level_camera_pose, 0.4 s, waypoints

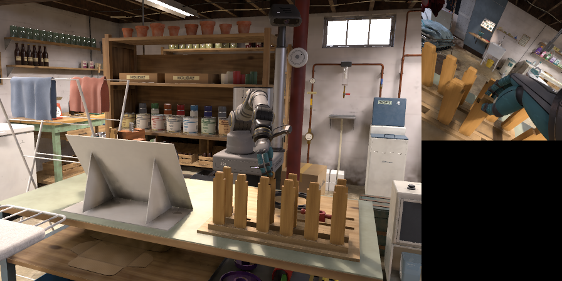R 180 277 1053, 21 94 -28, -45 -16 -88, 13, tips 13 27 105, 20 53 105, 5 53 105. Base. Camera 461, 0 17 99, 100 -1 0
R545569513521594472455484412013t500500500i500500500m500500500 B500500500

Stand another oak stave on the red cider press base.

R545570513521594472455484412000t501514496i498493498m500494498
